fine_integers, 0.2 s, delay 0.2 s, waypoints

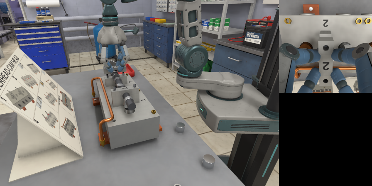R 546 68 180, 0 0 -100, 39 92 0, 31, tips 0 -24 156, 26 0 157, 0 26 157, -25 0 156. Base. Camera 386 738 413, 8 -88 -47, -100 -8 -3
54570,6810,17971,6162,30776,27,3084,0,-2422,15572,2588,0,15663,0,2562,15653,-2466,0,15608,0,0,0

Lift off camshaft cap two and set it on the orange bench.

55368,4808,21282,6169,30790,9,1637,0,653,13671,-2032,0,12159,0,-2049,12137,2016,0,12283,95,0,-1
